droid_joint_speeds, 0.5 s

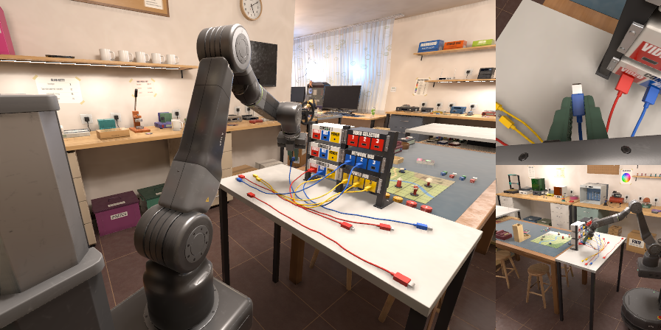R joints -8 36 73 4 41 -7, 708 34 126, 49 11 -87, 22 -98 0, 14. Torso joints 330. Base. Camera -196 -368 399, 78 55 -30, 58 -82 0

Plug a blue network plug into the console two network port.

[0.12, -0.04, 0.04, -0.59, 0.07, 1.13, 1.00, 0.000, 0.000, 0.000, 0.000]
